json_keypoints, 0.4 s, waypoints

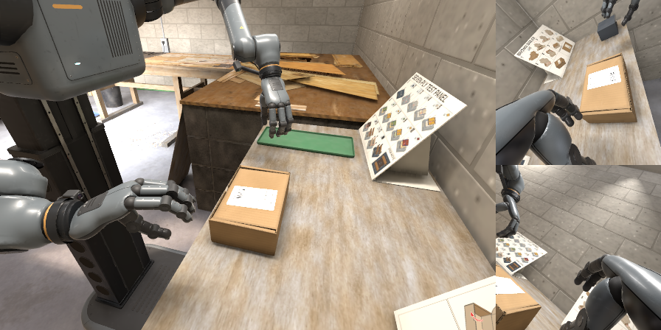R 376 -212 163, 72 33 -61, 56 25 79, 62, tips 17 7 124, 27 86 125, 6 86 125, -16 86 121. L 461 193 173, -4 5 -100, -56 83 7, 62, tips 16 -7 124, 27 -86 124, 6 -86 124, -16 -86 121. Base. Camera 572 -460 454, -22 82 -53, 96 26 0
{"right": {"points": [289.4, -251.5, 236.5, 352.7, -222.2, 130.6, 398.6, -201.5, 195.8], "thumb": [17.1, 7.5, 123.9], "index": [27.2, 86.3, 124.6], "middle": [5.6, 86.4, 124.8], "ring": [-16.1, 86.3, 121.1]}, "left": {"points": [465.7, 186.4, 292.6, 438.0, 226.9, 175.6, 484.2, 158.9, 170.1], "thumb": [16.5, -7.3, 123.5], "index": [27.2, -86.2, 124.4], "middle": [5.6, -86.2, 124.4], "ring": [-16.1, -85.9, 121.1]}, "base": [0.0, 0.0, 0.000]}

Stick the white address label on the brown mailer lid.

{"done": true}
